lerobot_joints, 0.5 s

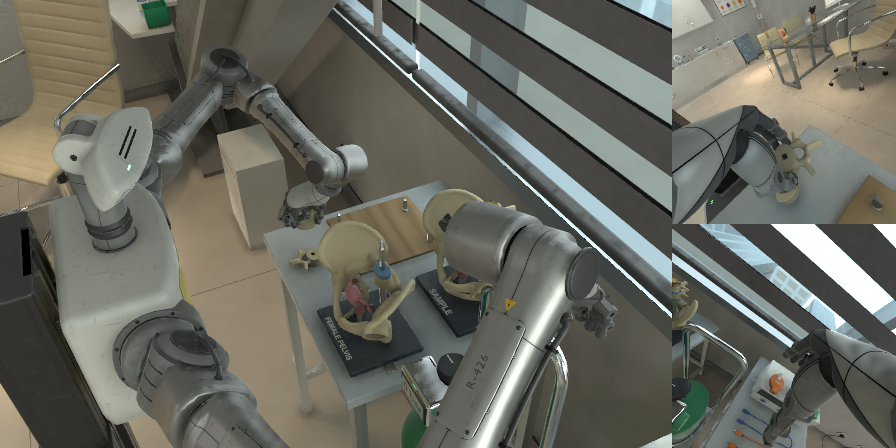R joints 60 92 -18 98 -90 93 -156, 531 -417 464, 0 0 -100, 100 0 0, 104, tips 9 -10 133, 25 112 135, 7 113 135, -11 113 131. L joints 79 70 -92 124 104 -101 -127, 456 363 101, 9 20 -98, 94 -35 1, 40, tips 14 -24 134, 26 -79 135, 7 -80 135, -11 -47 60. Torso joints 671. Base. Camera 121 -849 1117, 25 73 -64, 93 -37 -7
{"right_j1.pos": 59.7, "right_j2.pos": 92.0, "right_j3.pos": -17.6, "right_j4.pos": 97.5, "right_j5.pos": -90.1, "right_j6.pos": 93.1, "right_j7.pos": -156.4, "right_grip.pos": 100, "right_thumb_x.pos": 8.8, "right_thumb_y.pos": -9.9, "right_thumb_z.pos": 133.1, "right_index_x.pos": 24.9, "right_index_y.pos": 112.2, "right_index_z.pos": 134.9, "right_middle_x.pos": 6.5, "right_middle_y.pos": 112.7, "right_middle_z.pos": 135.3, "right_ring_x.pos": -11.4, "right_ring_y.pos": 113.1, "right_ring_z.pos": 131.4, "left_j1.pos": 78.8, "left_j2.pos": 69.6, "left_j3.pos": -91.7, "left_j4.pos": 123.9, "left_j5.pos": 104.4, "left_j6.pos": -101.1, "left_j7.pos": -127.4, "left_grip.pos": 38, "left_thumb_x.pos": 14.1, "left_thumb_y.pos": -23.5, "left_thumb_z.pos": 133.9, "left_index_x.pos": 26.3, "left_index_y.pos": -78.7, "left_index_z.pos": 135.1, "left_middle_x.pos": 6.6, "left_middle_y.pos": -80.0, "left_middle_z.pos": 134.8, "left_ring_x.pos": -10.7, "left_ring_y.pos": -46.8, "left_ring_z.pos": 60.3, "t1.pos": 671.0, "forward.pos": 0.0, "left.pos": 0.0, "turn_left.pos": 0.0}

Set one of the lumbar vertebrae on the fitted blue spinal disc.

{"right_j1.pos": 59.8, "right_j2.pos": 92.1, "right_j3.pos": -17.6, "right_j4.pos": 97.5, "right_j5.pos": -90.0, "right_j6.pos": 93.2, "right_j7.pos": -156.5, "right_grip.pos": 100, "right_thumb_x.pos": 8.8, "right_thumb_y.pos": -9.9, "right_thumb_z.pos": 133.1, "right_index_x.pos": 24.9, "right_index_y.pos": 112.2, "right_index_z.pos": 134.9, "right_middle_x.pos": 6.5, "right_middle_y.pos": 112.7, "right_middle_z.pos": 135.4, "right_ring_x.pos": -11.4, "right_ring_y.pos": 113.0, "right_ring_z.pos": 131.4, "left_j1.pos": 101.8, "left_j2.pos": 59.3, "left_j3.pos": -99.8, "left_j4.pos": 126.1, "left_j5.pos": 112.0, "left_j6.pos": -102.4, "left_j7.pos": -138.4, "left_grip.pos": 24, "left_thumb_x.pos": 15.1, "left_thumb_y.pos": -40.4, "left_thumb_z.pos": 130.0, "left_index_x.pos": 24.9, "left_index_y.pos": -69.2, "left_index_z.pos": 133.3, "left_middle_x.pos": 6.6, "left_middle_y.pos": -71.4, "left_middle_z.pos": 132.4, "left_ring_x.pos": -10.7, "left_ring_y.pos": -46.8, "left_ring_z.pos": 60.3, "t1.pos": 670.2, "forward.pos": 0.0, "left.pos": 0.2, "turn_left.pos": 0.0}
